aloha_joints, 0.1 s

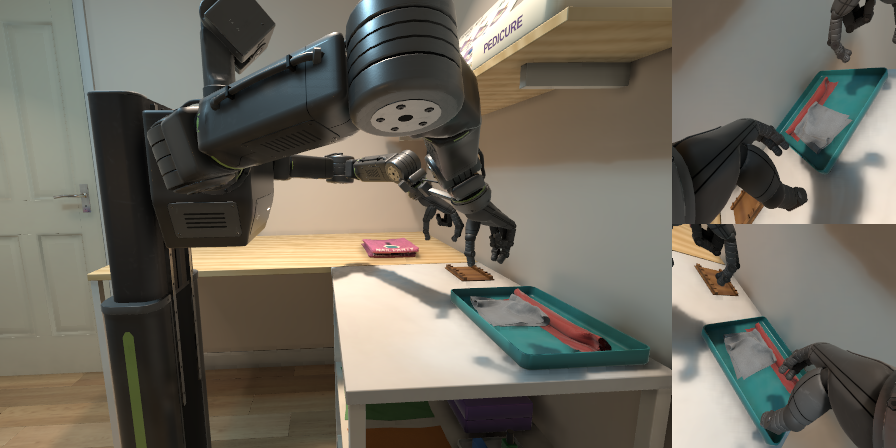R joints 106 40 -113 109 65 -52 61, 551 -100 166, 0 0 -100, 94 33 0, 51, tips 13 8 105, 20 71 105, 5 71 105, -9 34 56, -18 33 50. L joints 85 45 -87 111 57 -67 55, 546 112 167, 0 0 -100, -96 29 0, 51, tips 13 -8 104, 20 -71 105, 5 -71 105, -8 -33 55, -18 -33 50. Torso joints 680. Base. Camera 249 -677 328, 4 99 -15, 100 -4 -2
[1.492, 0.782, -1.524, 1.931, 1.000, -1.168, 0.952, 0.63, 0.013, -0.008, 0.104, 0.020, -0.071, 0.105, 0.005, -0.071, 0.105, -0.008, -0.033, 0.055, -0.018, -0.033, 0.050, 1.844, 0.702, -1.965, 1.895, 1.127, -0.907, 1.070, 0.63, 0.013, 0.008, 0.105, 0.020, 0.071, 0.105, 0.005, 0.071, 0.105, -0.009, 0.034, 0.056, -0.018, 0.033, 0.050, 0.680, 0.000, 0.000, 0.000]

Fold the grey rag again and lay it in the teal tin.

done
